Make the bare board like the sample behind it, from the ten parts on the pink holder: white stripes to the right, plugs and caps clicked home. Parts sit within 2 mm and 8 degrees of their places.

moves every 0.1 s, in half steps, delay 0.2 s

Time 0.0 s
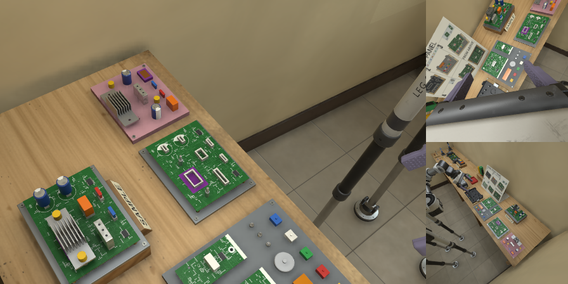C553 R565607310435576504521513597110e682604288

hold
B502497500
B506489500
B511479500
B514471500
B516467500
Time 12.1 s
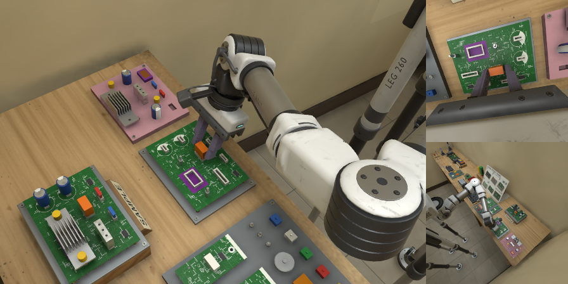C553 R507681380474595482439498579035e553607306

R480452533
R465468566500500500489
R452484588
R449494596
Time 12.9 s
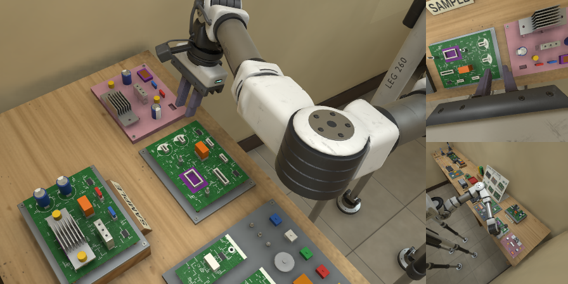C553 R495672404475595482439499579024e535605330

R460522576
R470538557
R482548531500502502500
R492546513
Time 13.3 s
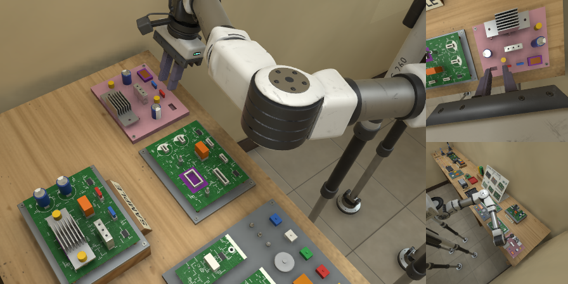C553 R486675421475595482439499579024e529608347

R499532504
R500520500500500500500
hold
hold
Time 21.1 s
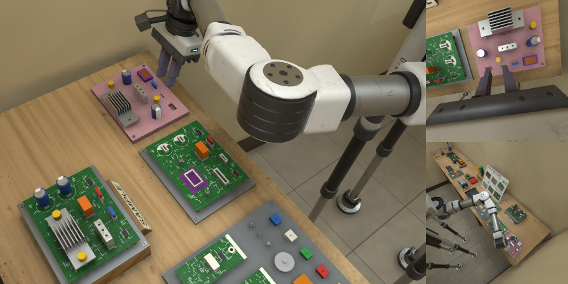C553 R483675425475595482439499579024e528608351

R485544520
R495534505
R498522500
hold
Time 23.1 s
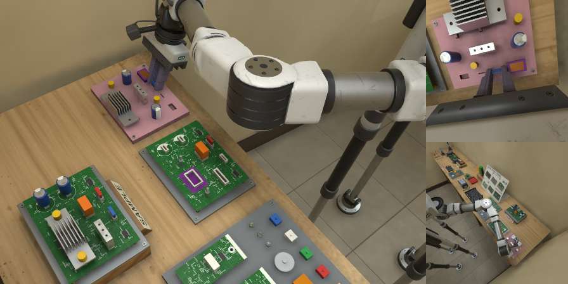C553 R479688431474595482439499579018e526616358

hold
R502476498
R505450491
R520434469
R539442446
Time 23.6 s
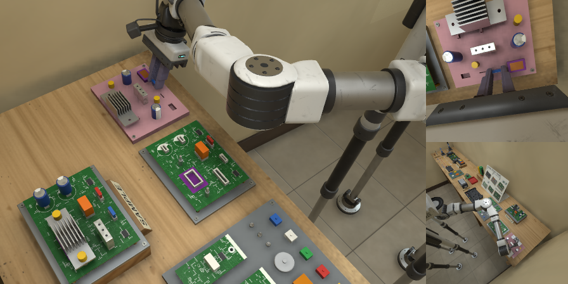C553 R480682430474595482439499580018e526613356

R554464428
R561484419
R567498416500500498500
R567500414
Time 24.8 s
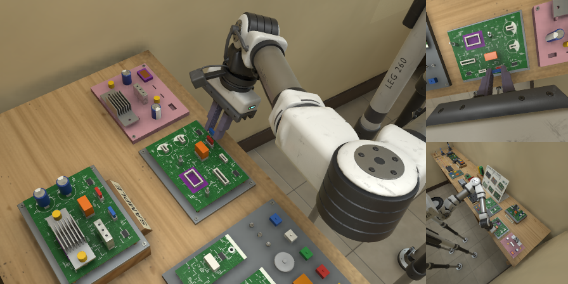C553 R517676380474595482440498580018e554602306

R510526486500500500500
R503518495
hold
hold
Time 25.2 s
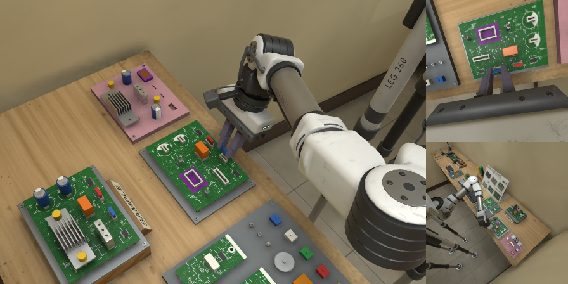C553 R519680378474595482440499580018e558604303

hold
R500504500
R498508500
R498510500
R500512500
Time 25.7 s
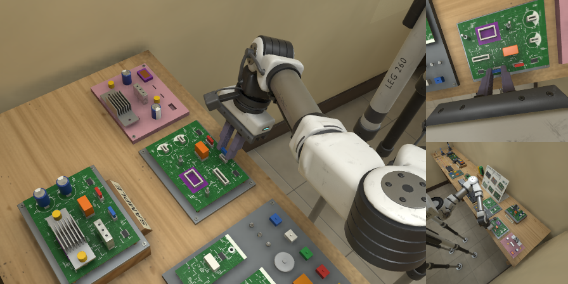C553 R519680378474595482440499580018e557605303

R502514498
R502520498500500498500
R502526498
R504532497501498494500
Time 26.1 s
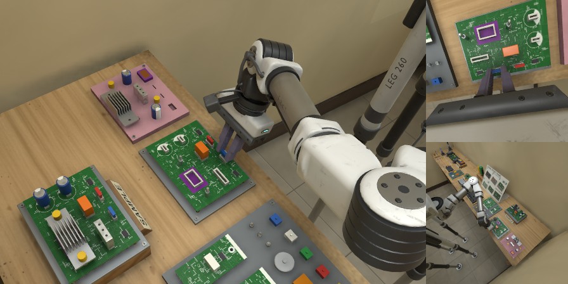C553 R518682378473595482440498580018e557605303

hold
R504526497501500494500
hold
hold
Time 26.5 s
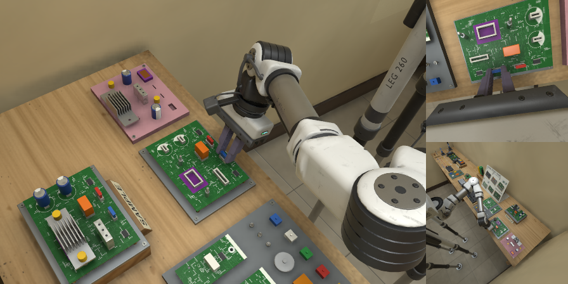C553 R519683378474595481439499579018e556606303

R502516498501500496500
R500506500500500498500
R500502500500500500500
R500498500
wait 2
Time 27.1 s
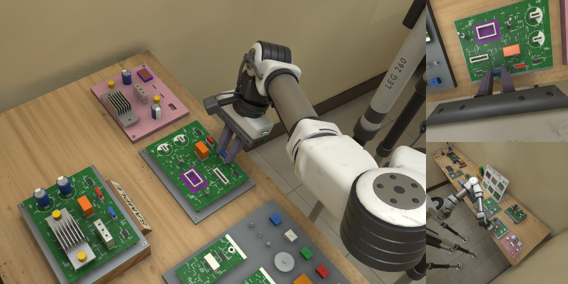C553 R519683378474595481439499579018e557606303

R500498500500500500510
R500500500500500500506
hold
hold
hold
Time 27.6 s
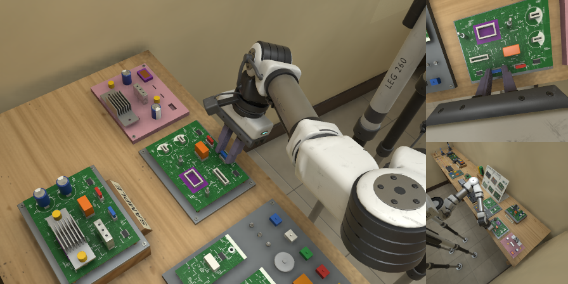C553 R518683378474595482439499579028e557606303

hold
hold
R498474502
R491452509500500500519
R471452536
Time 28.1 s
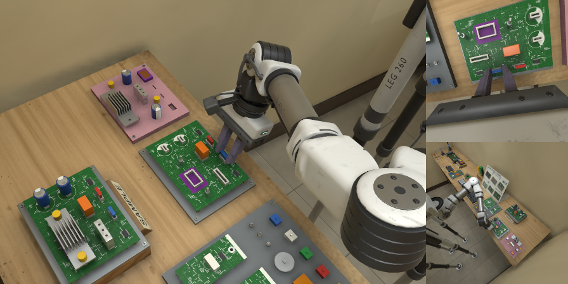C553 R518682378474595482439499579024e557605303

R449470566
R435486582
R431496586
R431500586
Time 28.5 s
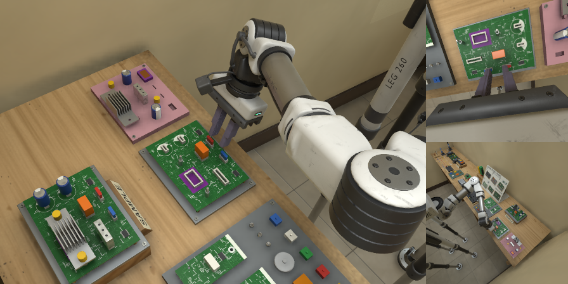C553 R511674387474595482439499579031e548602313

R432502588
R432502588498500502500
R432500588
R429500587
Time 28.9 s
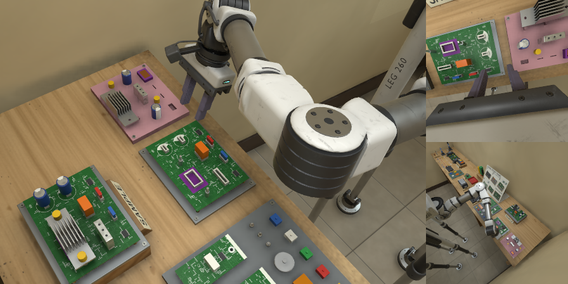C553 R498674405474595482439499579043e535605331

R429502587
R429502587500502502500
R433502586
R442514575
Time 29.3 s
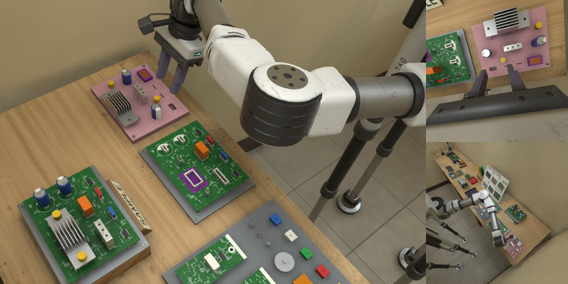C553 R482674425474595481439499579043e528607351

R453530557
R470542534
R484544516
R495536505
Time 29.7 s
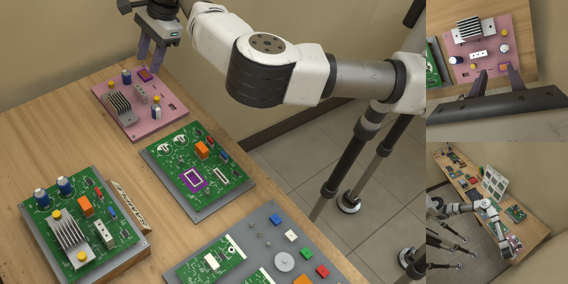C553 R473679438474595481439499580043e525612367

R498522500
hold
hold
hold
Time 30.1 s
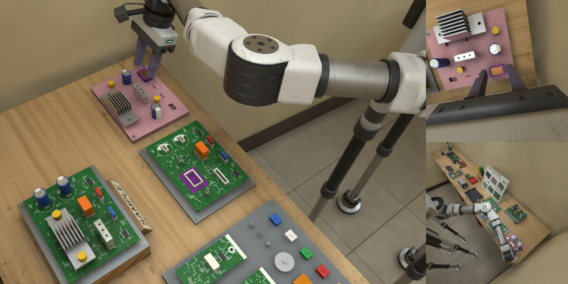C553 R472684439474595481440499580043e525615368

R500510500
R502520500
R502520500
R500512500
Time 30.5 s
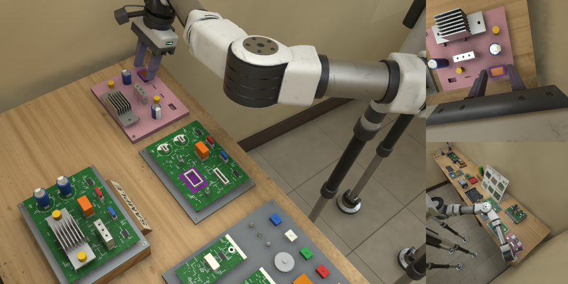C553 R472687439474595481440499580043e525616368

hold
R500502500
R500500500500500500480
R500502498
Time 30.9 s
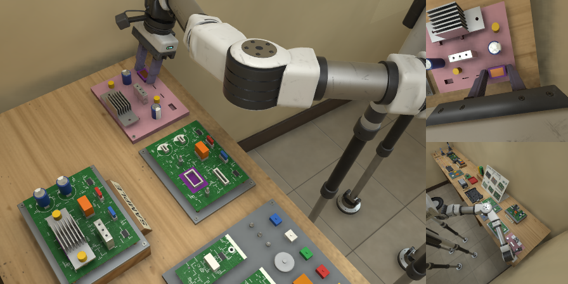C553 R472688439473595481440499580043e525617368

hold
hold
R500502500
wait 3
R500474498
R503446492
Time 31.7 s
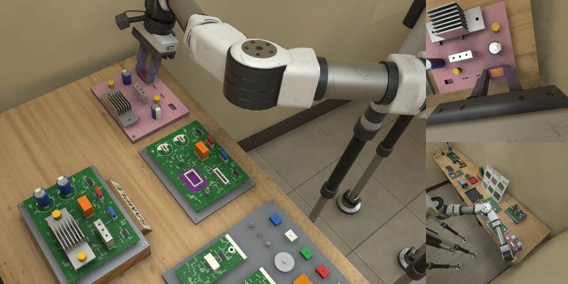C553 R472688438473595481440499580035e525617368

R512426468
R526430442
R535452416
R543480401
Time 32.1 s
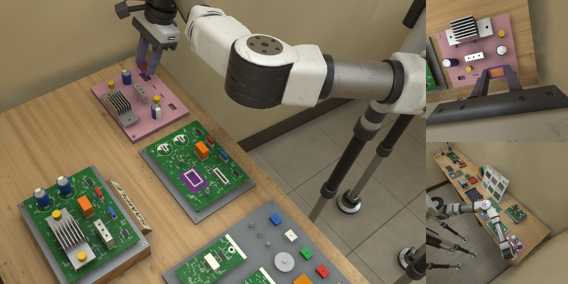C553 R475674430473594482440498580035e526609360

R546496395
R546500393
R546502393
R546502393
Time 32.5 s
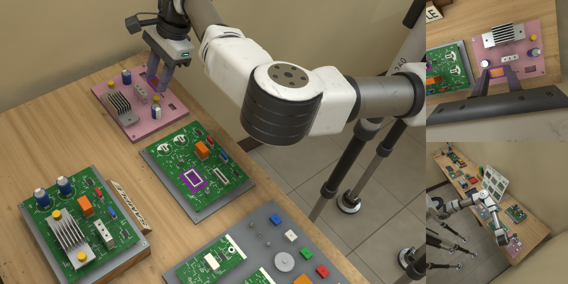C553 R484673409473594481440498580035e532605338

R546500395
R546500395e565496402
R546500395
R544500395
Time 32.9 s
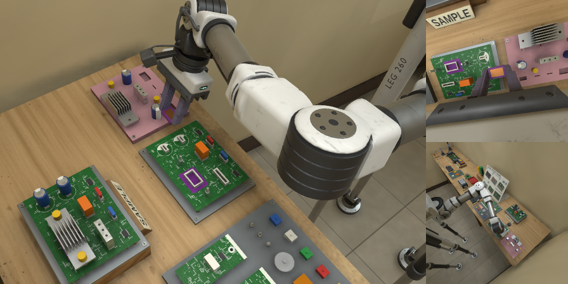C553 R492673390473594481440498580035e544603318

R542504399
R538510410
R528524438
R515534466
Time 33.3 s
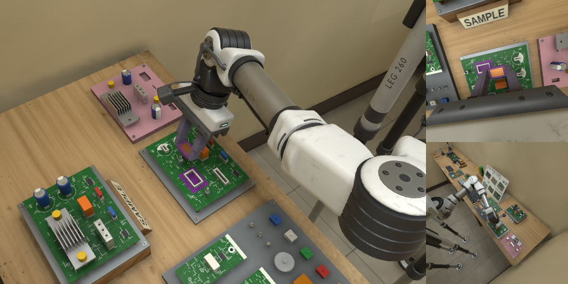C553 R501674369473594481440499580035e559602301

R506532487
R501522496
hold
hold
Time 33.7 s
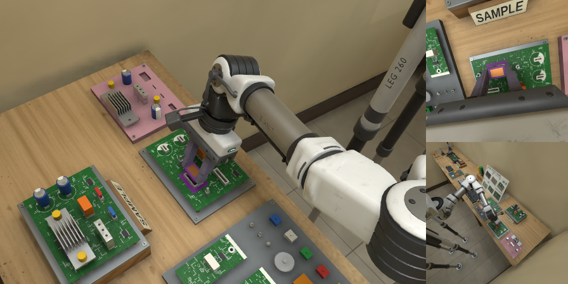C553 R503680364473594481440499580035e563605298

hold
R500504500
R500508500
R500510500
R500510500
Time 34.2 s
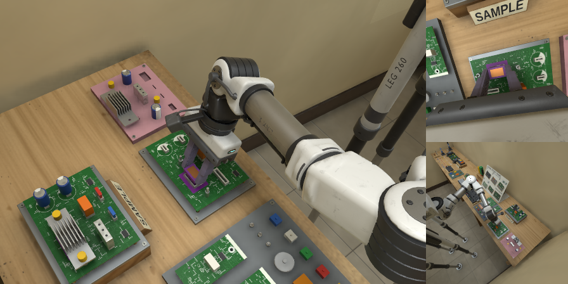C553 R502680364473594480440499580035e562605299

R500514500
R500518498502500498500
R502524498
R502530498501500496500
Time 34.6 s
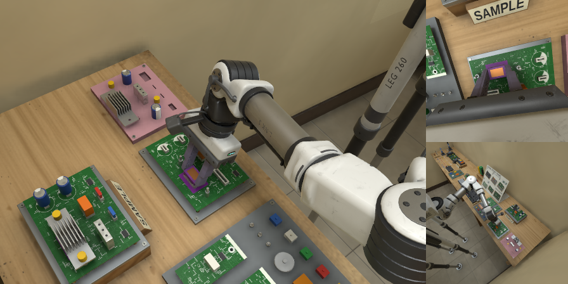C553 R502682364472594480440499580035e562606299

R502530498
hold
hold
R502524498
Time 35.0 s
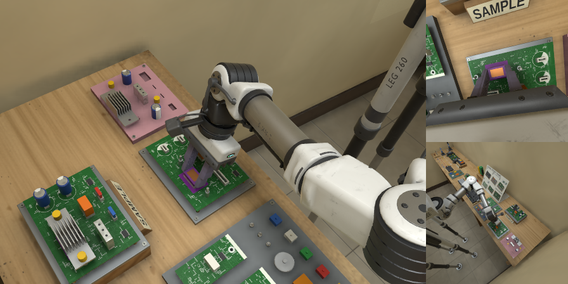C553 R502683364473594481440499580035e562607299

R502522498
R502514498502500498500
R500506500500500500500
R500502500
R500498500
R500496500
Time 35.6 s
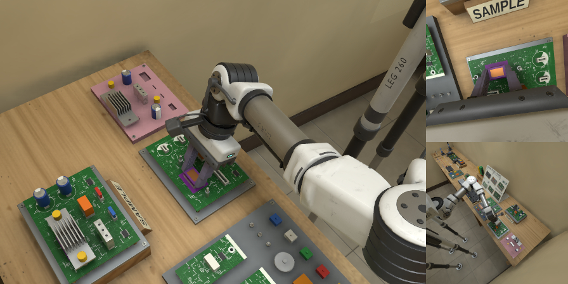C553 R502683364473594481440499580035e562607298

hold
hold
R500498500500500502510
R500500500500500500508
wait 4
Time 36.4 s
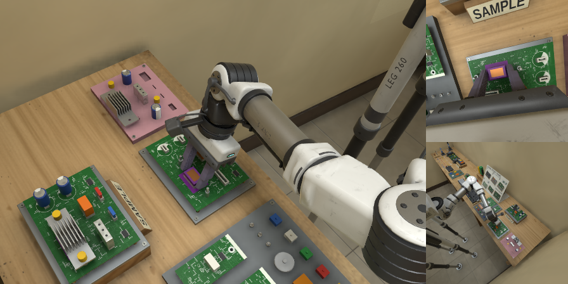C553 R502683364473594481440499580043e562607299

hold
R498472502
R493450509500500500508
R478454542
R458476579
R445492601
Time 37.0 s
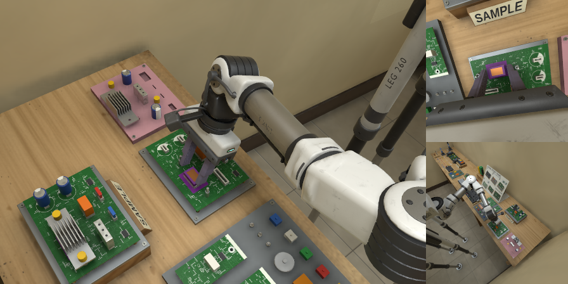C553 R502676365473594481440499580043e560603301

R442498605
R444500603502500500500
R444502603
R444502603
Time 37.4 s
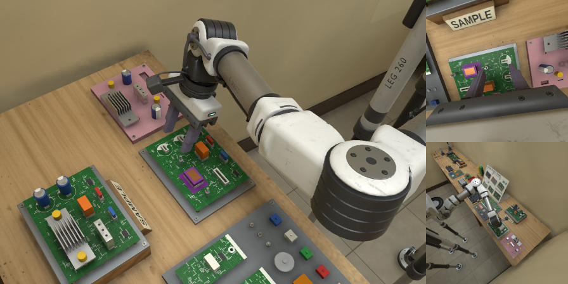C553 R491674386473594481440499580051e543605318

R444502603500500500500
R444500603
R447502598502500500500
R460514574
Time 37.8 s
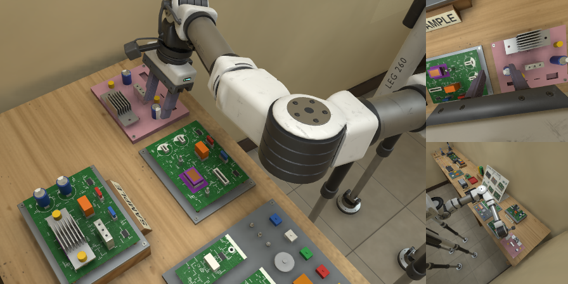C553 R480675407474595482439499580051e531608339

R474526546
R487526520
R495518507
hold
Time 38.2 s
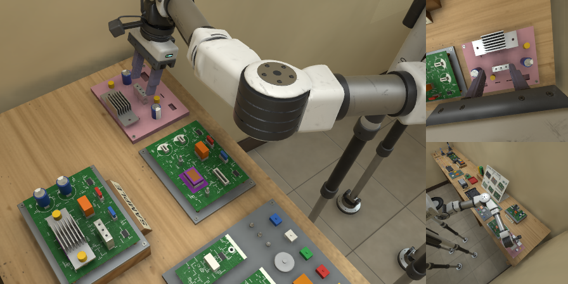C553 R473678421475595483439499579051e527611350

R500504500
hold
hold
R500514500
R498526500
